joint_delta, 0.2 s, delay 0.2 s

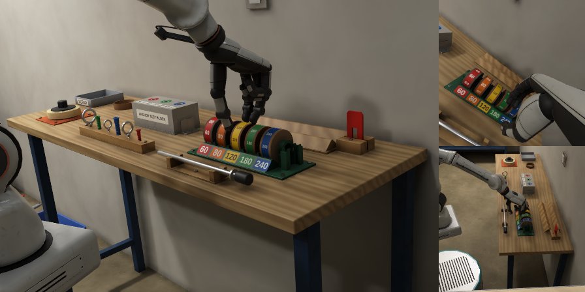R joints 29 -1 120 6 29 -28, 553 -228 129, 1 -1 -100, 94 -34 1, 45, tips 21 32 177, 34 98 178, 9 98 178, -14 57 94, -30 56 84. Torso joints 465. Base. Camera -441 -742 417, 83 48 -30, 47 -88 -9

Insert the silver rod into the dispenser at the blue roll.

R459406637470449583482t501512498i500490499m499490499r500500499l500501499 B500500500
